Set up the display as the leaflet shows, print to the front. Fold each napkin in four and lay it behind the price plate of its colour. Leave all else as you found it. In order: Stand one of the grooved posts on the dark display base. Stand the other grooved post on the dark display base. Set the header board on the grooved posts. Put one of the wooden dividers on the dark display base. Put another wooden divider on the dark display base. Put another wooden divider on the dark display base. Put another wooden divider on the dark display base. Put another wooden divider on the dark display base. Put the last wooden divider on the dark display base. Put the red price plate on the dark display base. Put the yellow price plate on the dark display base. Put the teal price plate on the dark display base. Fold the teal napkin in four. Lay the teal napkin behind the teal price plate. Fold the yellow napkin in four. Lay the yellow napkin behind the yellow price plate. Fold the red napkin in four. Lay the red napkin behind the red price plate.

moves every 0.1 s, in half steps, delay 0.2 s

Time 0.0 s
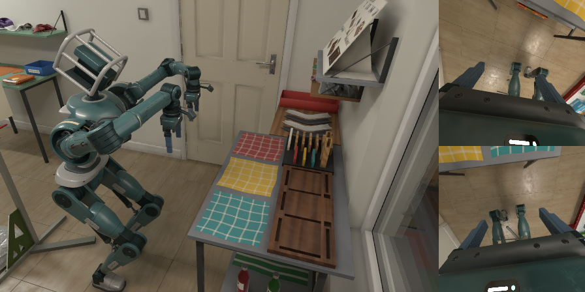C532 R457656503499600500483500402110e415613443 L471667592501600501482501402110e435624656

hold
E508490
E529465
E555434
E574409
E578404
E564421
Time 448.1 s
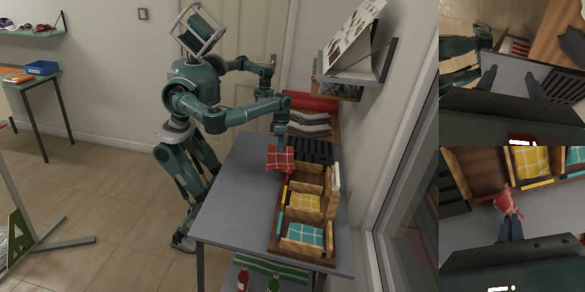C532 R568672515507599485469488406004e497623492 L567686652496599485595500470060e540638729

R547498449
R553500456
R557502461
R560504464
R560504466
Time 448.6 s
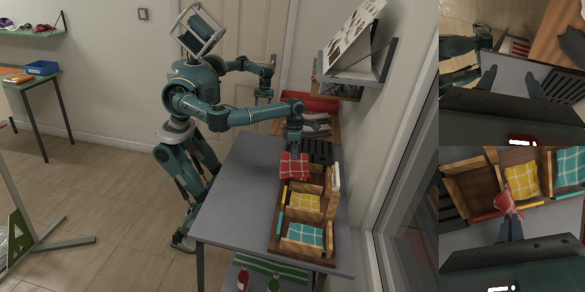C532 R580672502510598485470488405004e501622494 L567686652496599485595500470060e540638729

R557508469
R548512472
R529516480497500499500
R511518490
hold
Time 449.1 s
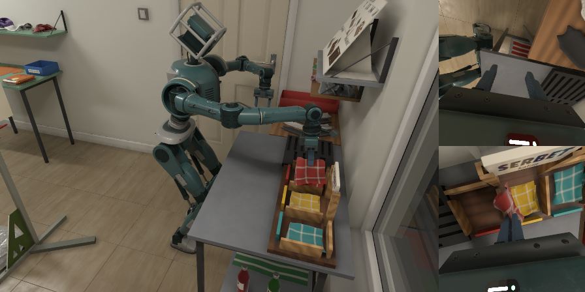C532 R594674493510598485470488405004e513623504 L567686652496599485595500470060e540638729

R500504500
hold
hold
hold
hold
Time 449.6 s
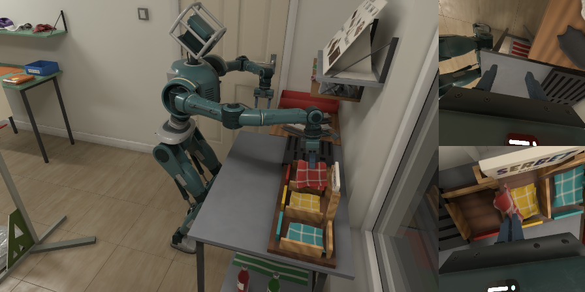C532 R595676493510598484470487406004e515624505 L567686652496599485595500470060e540638729

hold
hold
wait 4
R500504500
R500510500499500498500
R501518502
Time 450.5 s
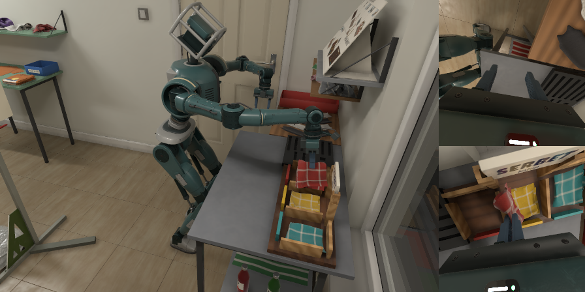C532 R595676493510598484469488406004e514624505 L567686652496599485595500470060e540638729

R501524504497500497500
R504528507
R506528511
R508524518497500499500
R507520523496500499500
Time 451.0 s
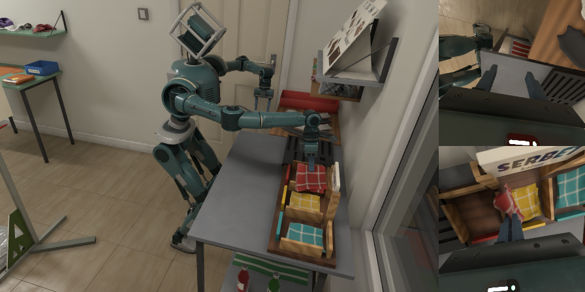C532 R595681493512598482469486406004e514627504 L567686652496599485595500470060e540638729

R506516525494500500500
R508514525492500501500
R509512527490498501500
R509512527488498502500
R509512527488500502500
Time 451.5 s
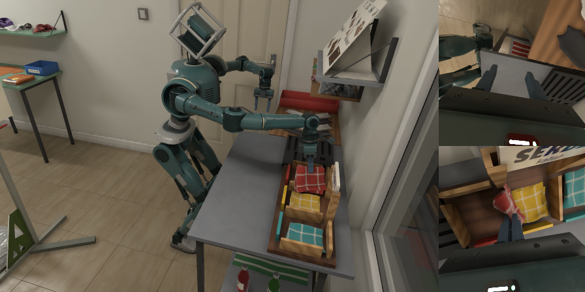C532 R597686499512597478469482407004e516629506 L567686652496599485595500470060e540638729

R508514525488500502500
R508514525488500502500
R506514525489500504500
R508516525489500504500
R507516523489500504500
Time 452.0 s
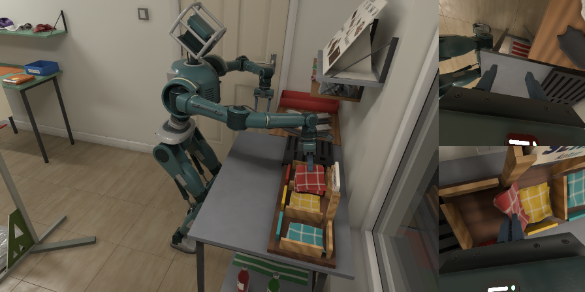C532 R599690506511594467470472409004e520629511 L567686652496599485595500470060e540638729

R507518523490500503500
R507520521492500502500
R507522521492500502500
R506524519492500502500
R506524519494500502500
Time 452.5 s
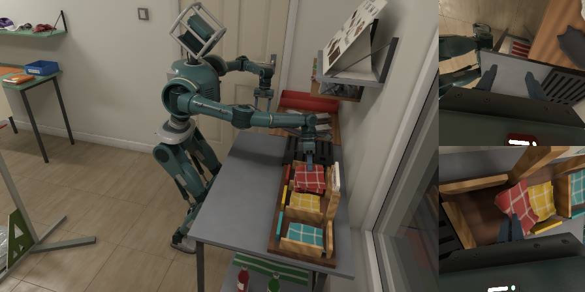C532 R601694512508591459471462412004e525632518 L567686652496599485595500470060e540638729

R506526519494500502500
R506524517
R506526519
R506526517
R506526519
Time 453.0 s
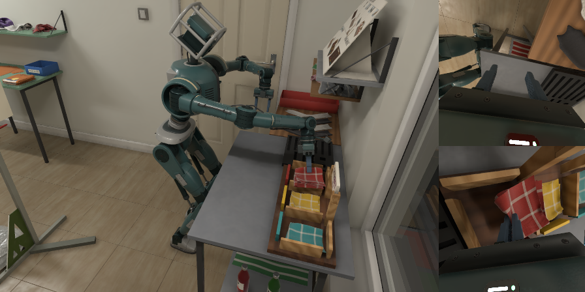C532 R603701517506589454472457414004e528635525 L567686652496599485595500470060e540638729

R507522521
R507522523
R508518525
R507514523
R506510519
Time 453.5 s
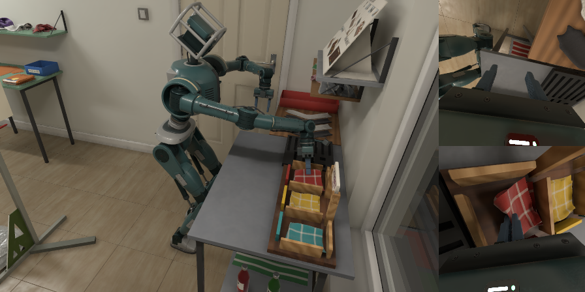C532 R604707522506589454472457414004e530639531 L567686652496599485595500470060e540638729

R504508511
hold
hold
hold
hold
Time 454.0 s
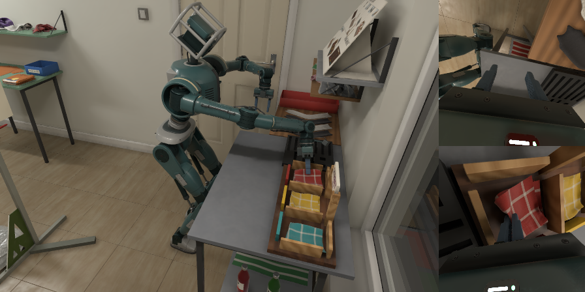C532 R606710526506589454472457414004e532641536 L567686652496599485595500470060e540638729

hold
R500498500
hold
hold
hold
hold
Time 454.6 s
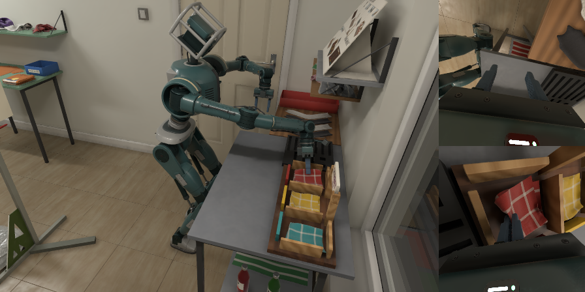C532 R606709526506589454472457414004e532641536 L567686652496599485595500470060e540638729

R501502502
R501506504
R501508504
R501506502500500500510
R500504500
R499500496500500500524
R498496492
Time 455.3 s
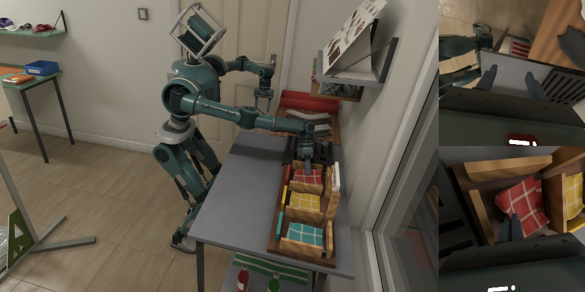C532 R606711526506589454472457414008e532642537 L567686652496599485595500470060e540638729

R497494490
hold
hold
hold
hold
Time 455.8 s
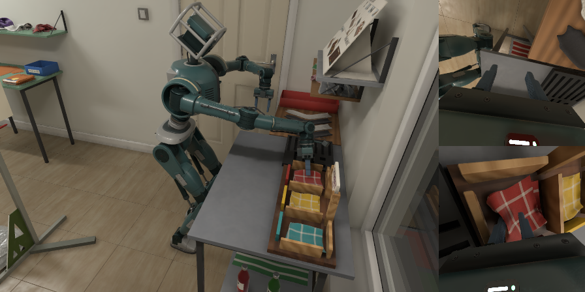C532 R605710525506589454472457414028e531641535 L567686652496599485595500470060e540638729

hold
R499496503
R498488507
R497478511
R496470514
R493464517504500499500
R488462516508500499500
